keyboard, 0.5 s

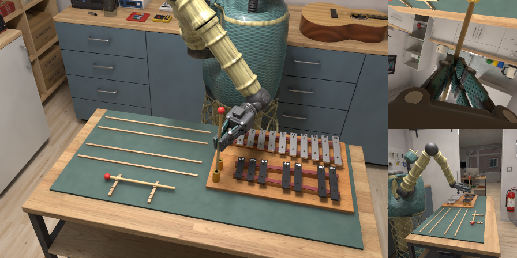R 91 780 939, -61 22 -76, 78 1 -62, 8. Base. Camera 977, 0 61 79, 100 -1 0

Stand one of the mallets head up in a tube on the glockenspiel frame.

> a2 f14 w1 x8
